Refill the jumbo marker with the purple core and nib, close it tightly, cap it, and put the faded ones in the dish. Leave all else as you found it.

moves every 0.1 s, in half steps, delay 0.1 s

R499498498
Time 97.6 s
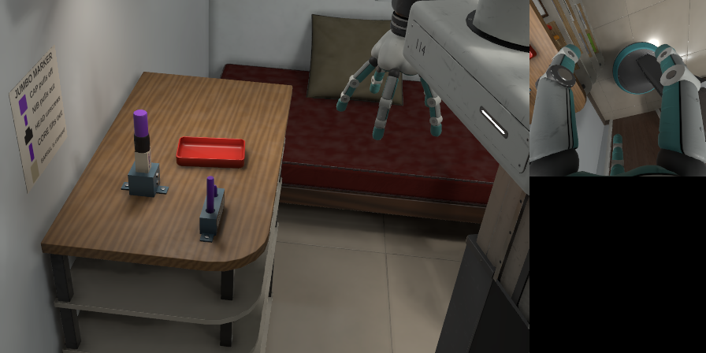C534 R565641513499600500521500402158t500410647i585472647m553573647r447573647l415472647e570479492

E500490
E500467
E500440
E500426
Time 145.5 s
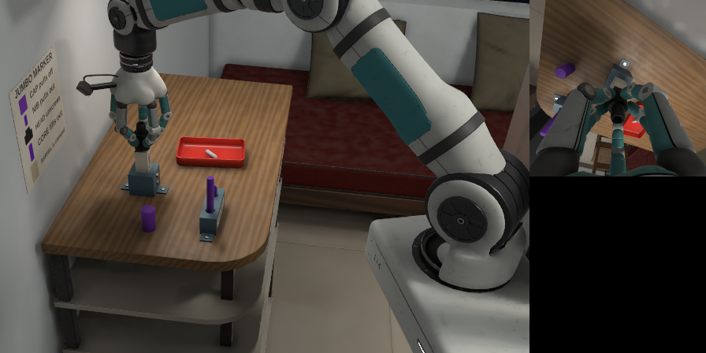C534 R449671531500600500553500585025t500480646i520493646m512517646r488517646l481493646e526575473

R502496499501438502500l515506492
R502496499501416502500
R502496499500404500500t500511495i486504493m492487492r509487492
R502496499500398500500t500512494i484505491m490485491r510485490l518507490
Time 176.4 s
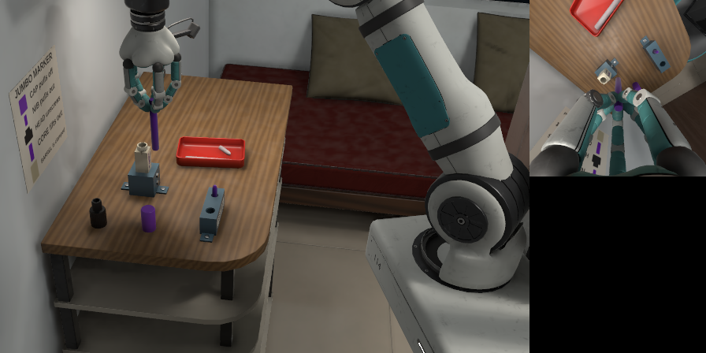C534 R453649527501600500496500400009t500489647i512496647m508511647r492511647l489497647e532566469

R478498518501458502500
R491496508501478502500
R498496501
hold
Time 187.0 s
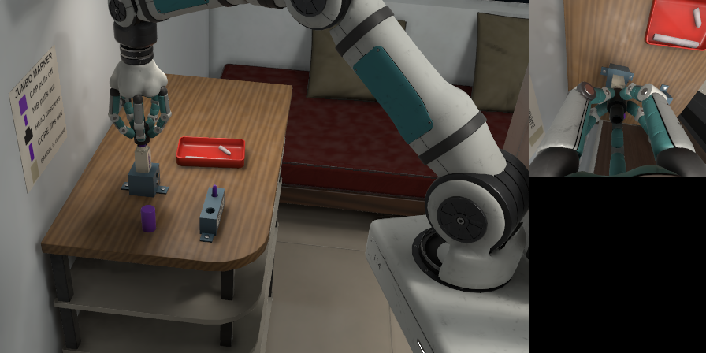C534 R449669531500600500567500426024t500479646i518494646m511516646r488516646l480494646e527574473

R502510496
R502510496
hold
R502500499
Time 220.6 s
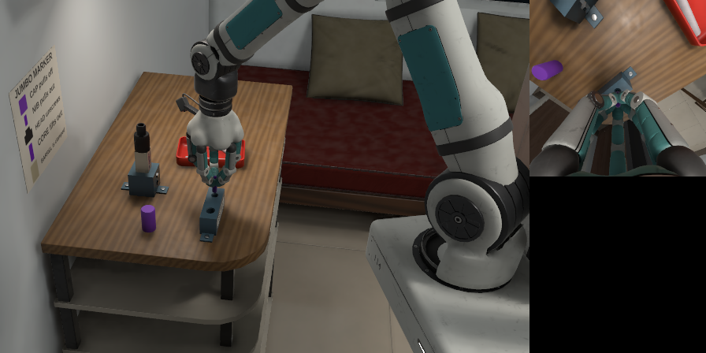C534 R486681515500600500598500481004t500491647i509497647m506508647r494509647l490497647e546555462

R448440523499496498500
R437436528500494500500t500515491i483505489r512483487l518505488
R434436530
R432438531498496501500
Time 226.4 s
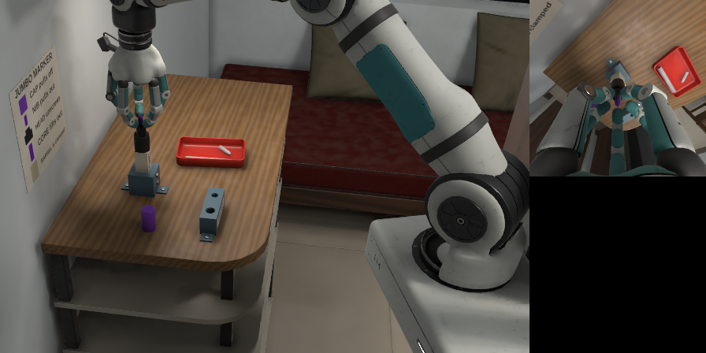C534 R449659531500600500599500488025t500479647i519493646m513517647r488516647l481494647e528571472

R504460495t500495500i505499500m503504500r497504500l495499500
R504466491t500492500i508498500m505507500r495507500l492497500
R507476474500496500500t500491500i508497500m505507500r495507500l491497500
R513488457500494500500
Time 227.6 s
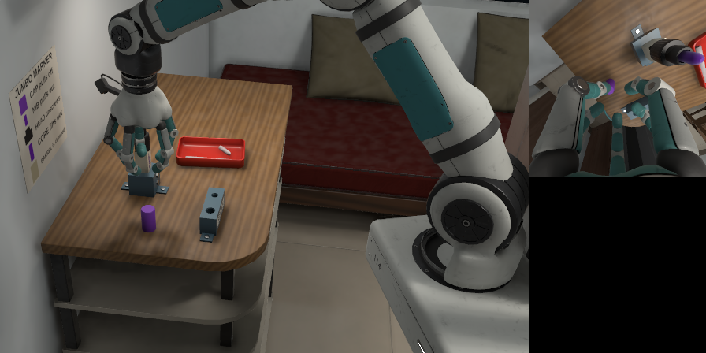C534 R454674505500600501600500501046t500469647i529490646m518525647r482525647l470490646e532562460

R511562465500496500500
R508542476498496501500
R504520488
hold
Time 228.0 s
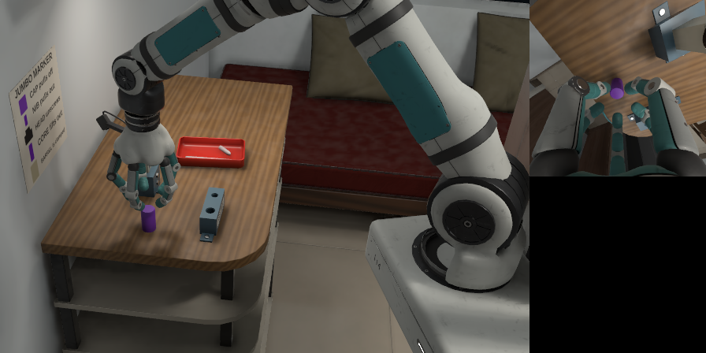C534 R456684499500600500600500503046t500469647i529490646m518525647r482525647l470490646e530564460

hold
R502498499
R502502499t500502500i499501500m499498500r502498500l501501500
R502514499m499498499r502498499
R501530502t500506498i493503497m495493497r505493497l508502497
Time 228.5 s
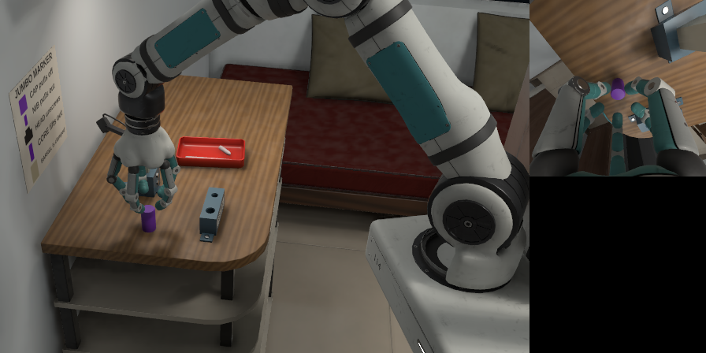C534 R456686499500600500600500503043t500470647i529491646m517524647r483524647l471491646e529564460

R501542502t500502500i498501500m499499500r501499500l502500500
R502544499t500504499i496501499m497496499r503496499l505501499
R502536499t500499501i502499501m501502501r499502501l498500501
R502524499i501499501r499502501l499500501
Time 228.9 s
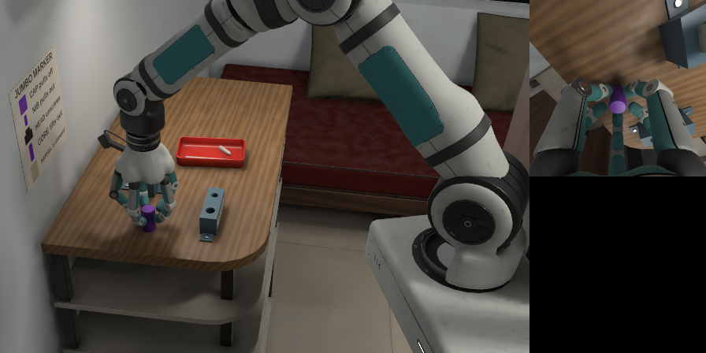C534 R455695499500600500600500503035t500474646i525492645m515520645r485520646l475492645e525568462

R503512501i502499501
Rm501501501
hold
R502498499t500502500i499500500m500499500r501498500l502500500
Rt500505500i496501500m497496500r503496500l505501500
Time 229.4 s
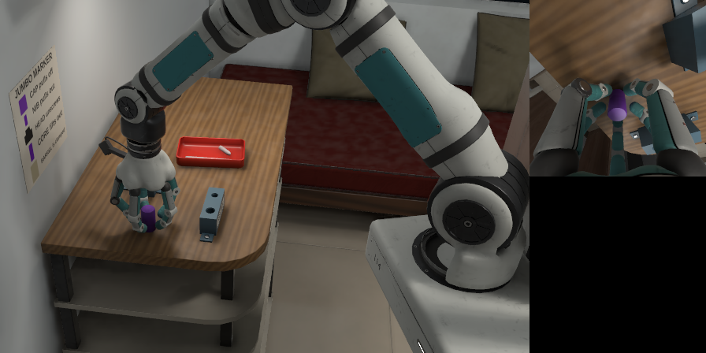C534 R456697499500600500600500503039t500473647i526491646m516522647r484522647l474492647e525569462

Rt500505500r503496500
Rt500505500i496502500m497496500r503496500l505502500
Rt500505500i496502500m497496500r503495500l505502500
Rt500505500i496502500m497496500r503495500l505502500
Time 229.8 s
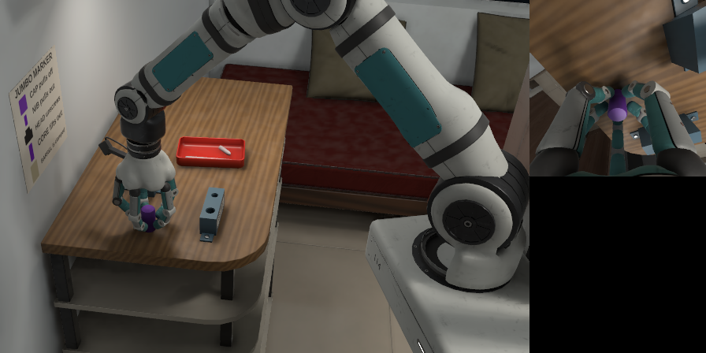C534 R456697499500600500600500503027t500479647i522493646m513518647r488517647l480493647e525569462

Rt500505500i496501500m497496500r503495500l505502500
Rt500500499i495501500m500500499r500499499l501500499
Rt500503498i498500499m498498498r502497498l503501498
Rt500508496i492502496m494492495r507491494l510503495
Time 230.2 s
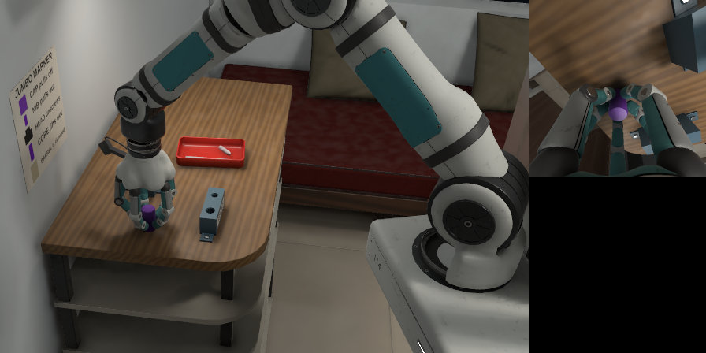C534 R456697499500600500600500503024t500480647i519494647m512517647r488516647l481494647e525569462

Rt500512494i487505492m490486492r511485491l516506491
Rt500514493i483506490m488484490r512482488l519506489
Rr511483489
Rl518506490
Rt500510496i489504494m492489494r508488493l512505494
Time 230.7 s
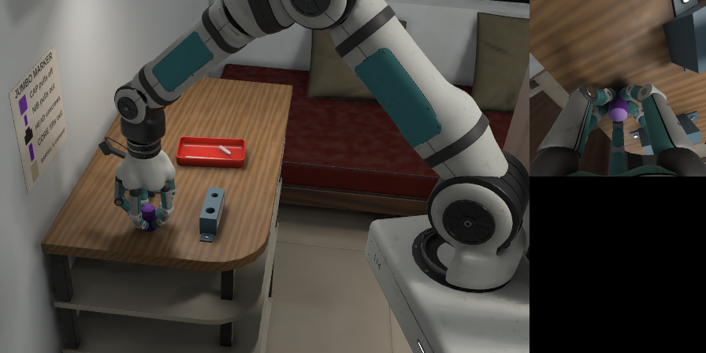C534 R456697499500600500600500503021t500482646i518494646m511516646r490515647l483494646e525569462

hold
Rt500510495m492489493r508487492
R502494499i489505494l513505493
R502478499
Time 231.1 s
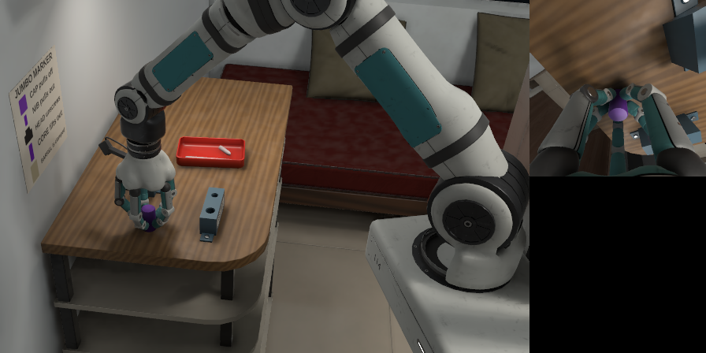C534 R455697499500600500600500503021t500482647i518494646m511516647r489515647l482494647e525569462

R502460499
R501448506500502500500
R500442514
R495430529500504500500
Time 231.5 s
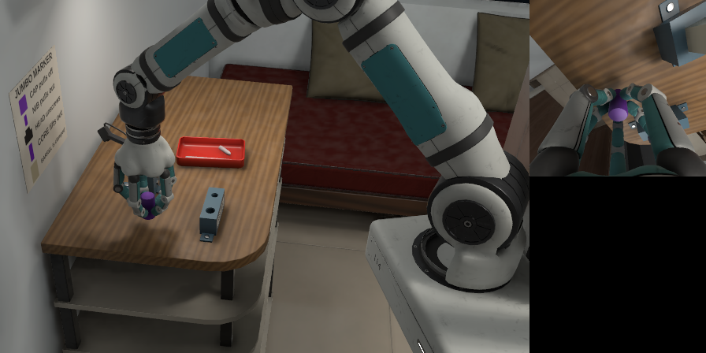C534 R455687501500600500600500503021t500482647i518494646m511516647r489515647l482494647e529565461

R492420543500508500500
R491414550500508500500
R491414550500506500500
R491416553502508499500
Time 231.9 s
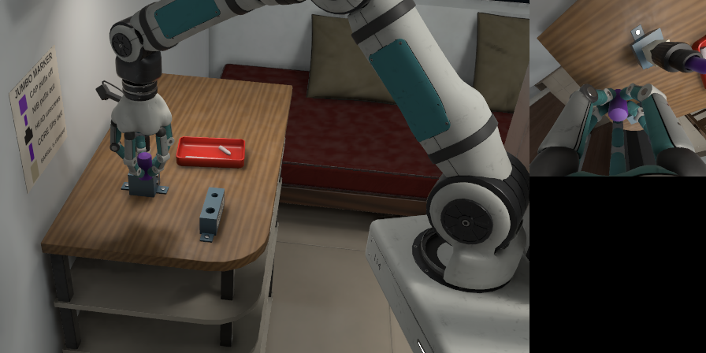C534 R453669511500600500600500497021t500482647i518494646m511516647r489515647l482494647e532563462

R490418556502508499500
R490428563500508500500
R489442566500508500500
R489464559500508500500i488505493m492487492r508486491l514505492
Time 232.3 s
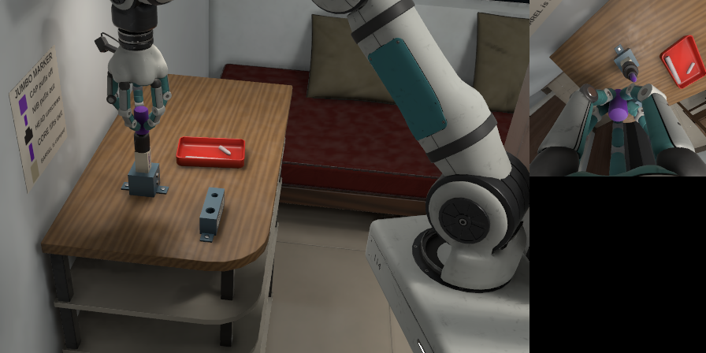C534 R450653525500600500600500491021t500482647i518494646m511516647r489515647l482494647e531566467

R492482543500506500500i489505494m493488493r507486492l513505493
R496494524
R501496506
hold
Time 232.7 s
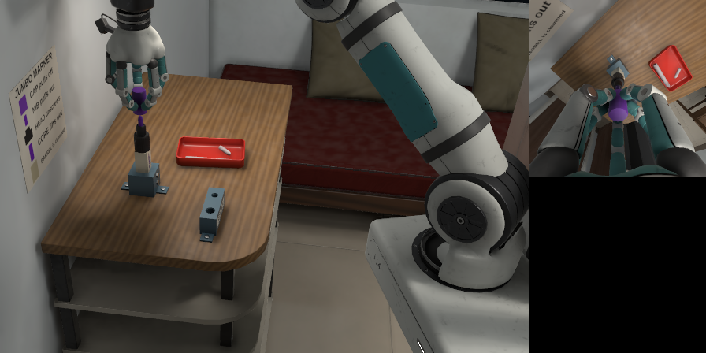C534 R449651531500600500599500488021t500482647i518494646m511516647r489515647l482494647e529570471

R503498498
hold
hold
R501506497
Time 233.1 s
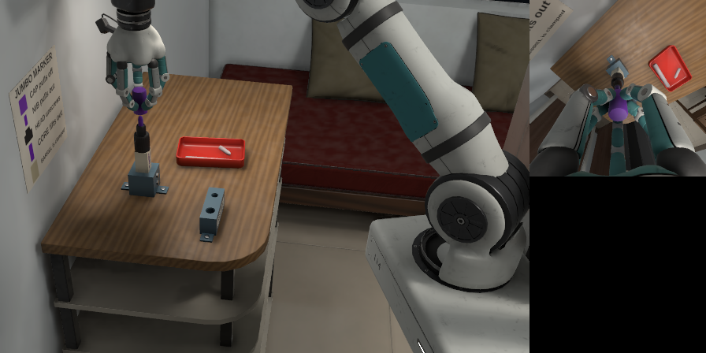C534 R449651531500600500599500488021t500482647i518494646m511516647r489515647l482494647e529570471

R501514497
R501518497
R503516498
R503516498
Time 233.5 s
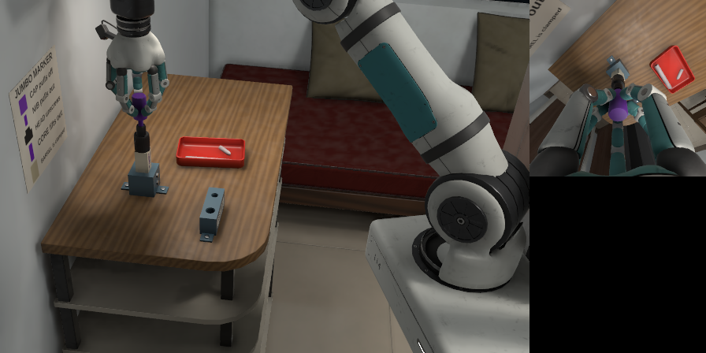C534 R449655531500600500599500488021t500482647i518494646m511516647r489515647l482494647e529571471

R502516499
R502516499
R503514498
R503516498
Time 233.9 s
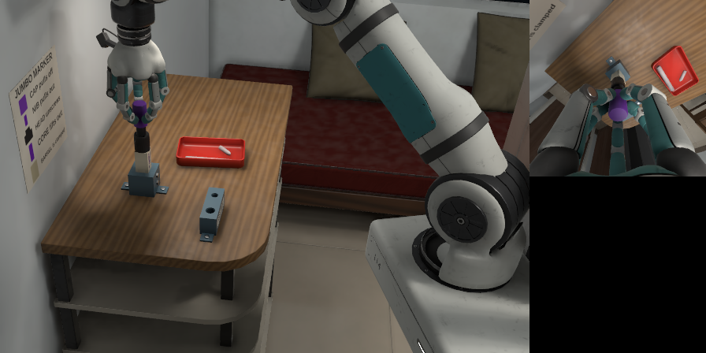C534 R449659531500600500599500488021t500482647i518494646m511516647r489515647l482494647e528571472

R502518499
R502518499
R502514499
hold
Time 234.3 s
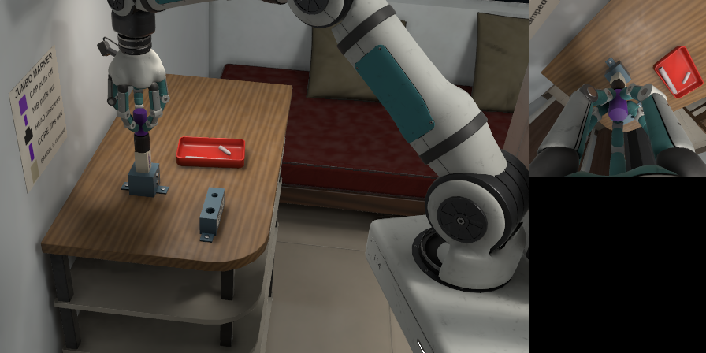C534 R449663531500600500599500488021t500482647i518494646m511516647r489515647l482494647e527573472

R503500498i488506493m492487493r508486492
Rt500512494i486506492m491486491r509485491l515506491
Rt500513493i485507491m490485490r510483489l517507490
Rt500514492i484507490m490484489l518507489
R503506498
R503512498m490484490
R503516498
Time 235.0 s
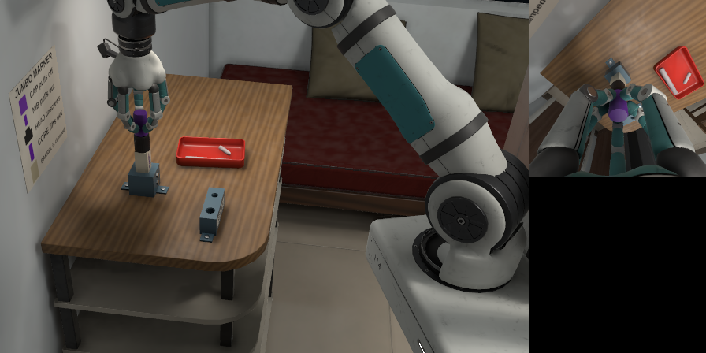C534 R449664531500600500599500488021t500482646i518495646m511516646r489515647l483494646e527573472

R503522498
R503526498
R502528499t500513493i484505491m489484490r512483489l518506490
R502530499
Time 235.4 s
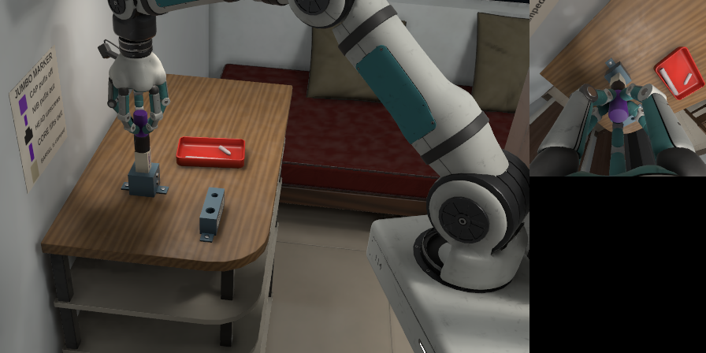C534 R449664531499600501599501488021t500483646i518494645m511516646r489515647l483494646e527573472

R503528498
R502520499
R502510499
R502502499
R502496499
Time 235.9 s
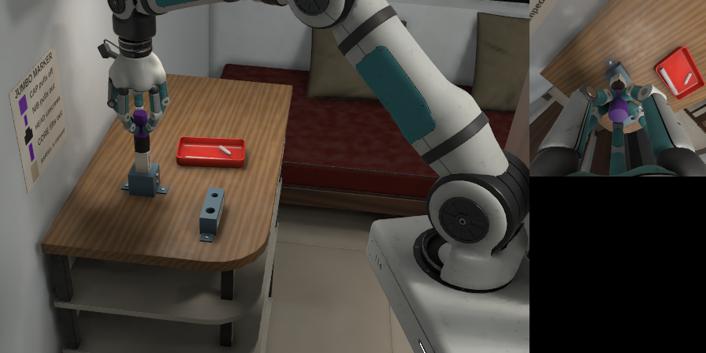C534 R449664531500600500599500488021t500482646i518494646m511516646r489515647l483494646e527573472

R503494498
hold
Rt500509495i489504494m492488493r509487492l513505493
hold
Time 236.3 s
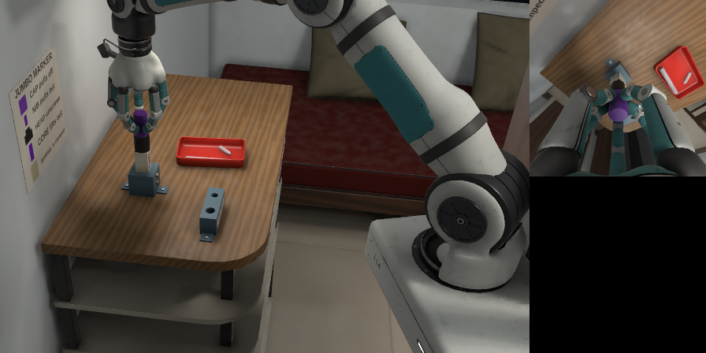C534 R449664531500600500599500488022t500481647i519494646m512516647r489516647l482494647e527573472

hold
R502496499t500510495m492489493
Rt500505498i494502497m496494497r504494497l507502497
Rt500499500i499500500m500499500r500499500l501500500
Ri501500500m500501500r500501500l499500500
hold
Rt500500499i501500499m500500499r500500499l499500499
Rt500499499m501501499r499501499
Rt500495500i504498500m503504499r497504499l495498499
Rt500492500i507498500m505506500r494507499l493498500
Rm504504500r496505499
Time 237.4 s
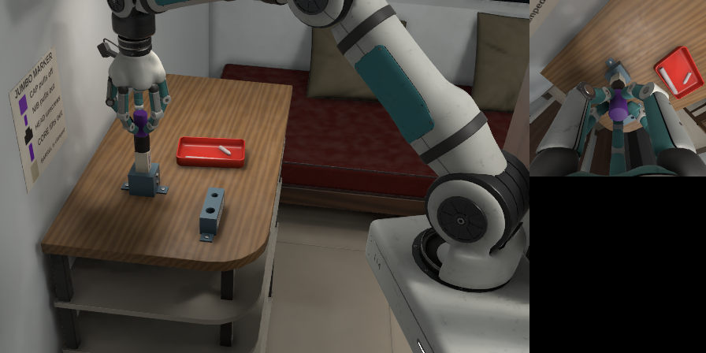C534 R449664531500600500599500488031t500477646i522493646m514520646r487519647l479493646e527572472

Rt500497500i503499500r498503500
hold
Ri500500501
R503488498
R503472498
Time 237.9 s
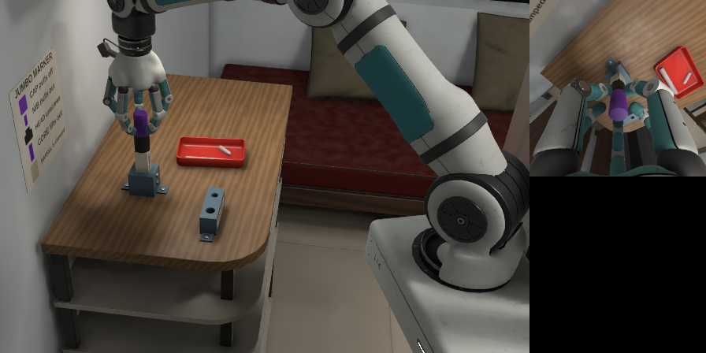C534 R449663531500600500599500488040t500472646i527491646m517523646r484523646l474491647e527572472

R502458499
R502452499r500499500
R502452499t500496500i504499500m502503500r498502500l496499500
R503454498t500493500i507498500m504506500r496505500l493498500
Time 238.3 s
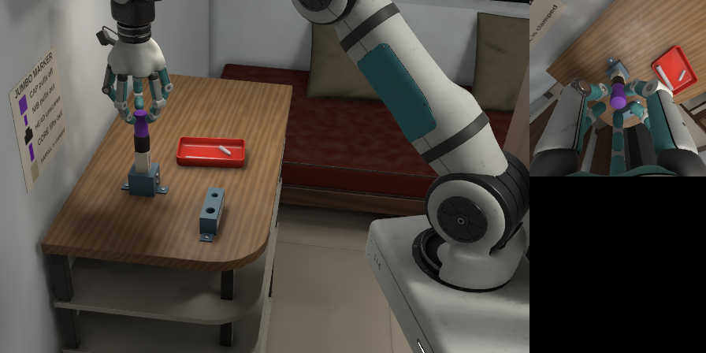C534 R449655531500600500599500488040t500472646i527491647m517523646r484523646l473491647e529570471

R501464490t500490500i510497500m506508500r494508500l490497500
R499478472500496500500t500489500i511496500m506509500r493509500l489497500
R496490448500492500500t500489500i511496500m506509500r493510500l489496500
R494494426500488500500r495507500
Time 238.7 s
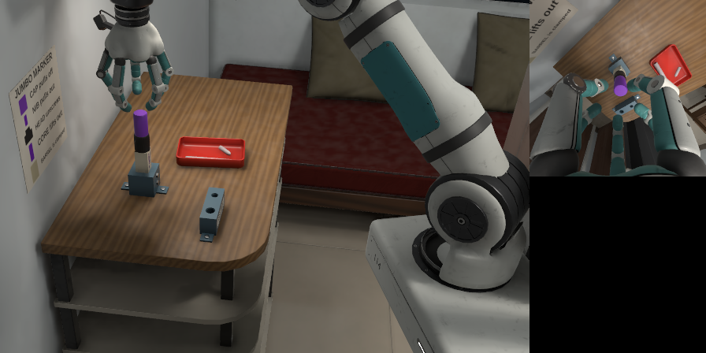C534 R448649527500600500600500490063t500460647i538488647m523532646r477531646l463488647e530567467

R493496410500486500500
R493496405500484500500
R493496417500486500500m501501500
R494498438500490500500
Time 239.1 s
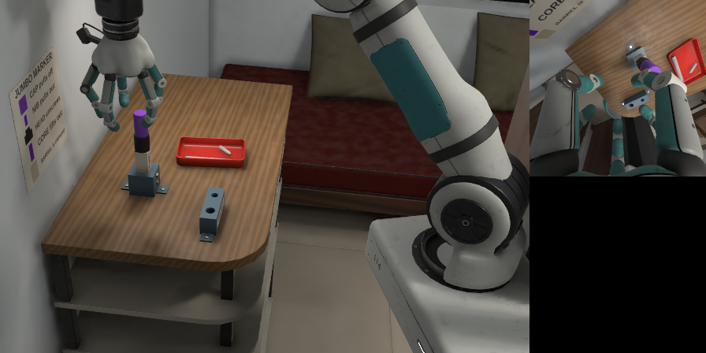C534 R446648508500600501600500501074t500454646i543486647m526536646r473537646l457486647e533561458

R497498462498494501500
hold
hold
R503498501
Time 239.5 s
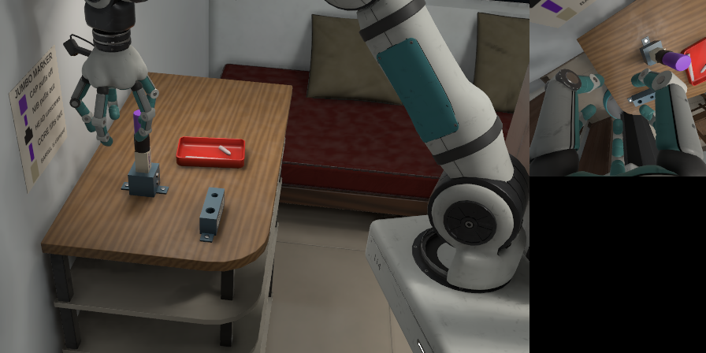C534 R445648501500600500600500505075t500454646i543486647m527537646r473537646l457486647e533560456

hold
hold
hold
hold
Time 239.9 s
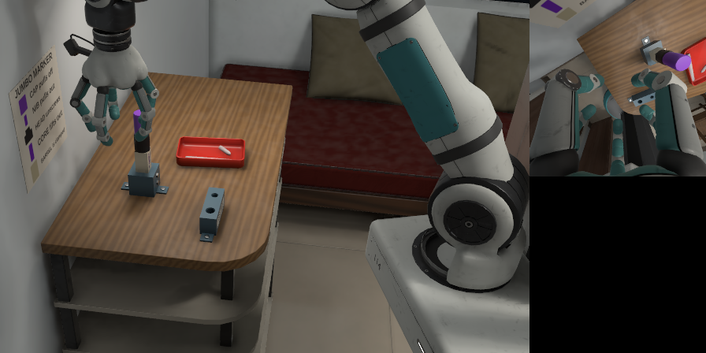C534 R445648501500600500600500505075t500454646i543486647m527537646r473537646l457486647e533560456

hold
hold
hold
hold
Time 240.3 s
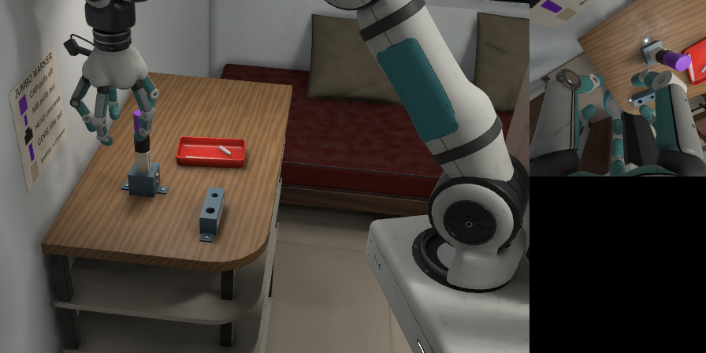C534 R445648501500600500600500505075t500454646i543486647m527537646r473537646l457486647e533560456

done
